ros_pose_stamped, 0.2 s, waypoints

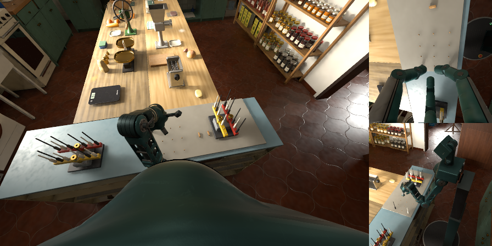R 425 69 239, 24 -6 -97, -85 47 -24, 20, tips 0 -18 153, 16 9 153, -15 9 153. Base. Camera 99 -7 774, 53 -5 -85, -10 -100 0
pose: {position: {x: 0.4248, y: 0.0691, z: 0.2392}, orientation: {x: -0.509, y: 0.852, z: -0.089, w: 0.086}}
gripper: {position: 0.0197}
thumb: {thumb_x: 0.0000, thumb_y: -0.0183, thumb_z: 0.1528}
index: {index_x: 0.0158, index_y: 0.0091, index_z: 0.1527}
middle: {middle_x: -0.0155, middle_y: 0.0089, middle_z: 0.1528}
base: {forward: 0.0000, left: 0.0000, turn_left: 0.000}

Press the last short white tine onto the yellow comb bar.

pose: {position: {x: 0.3984, y: 0.1094, z: 0.2150}, orientation: {x: -0.534, y: 0.837, z: -0.074, w: 0.086}}
gripper: {position: 0.0191}
index: {index_x: 0.0159, index_y: 0.0092, index_z: 0.1526}
middle: {middle_x: -0.0153, middle_y: 0.0094, middle_z: 0.1528}
base: {forward: 0.0001, left: 0.0000, turn_left: 0.000}
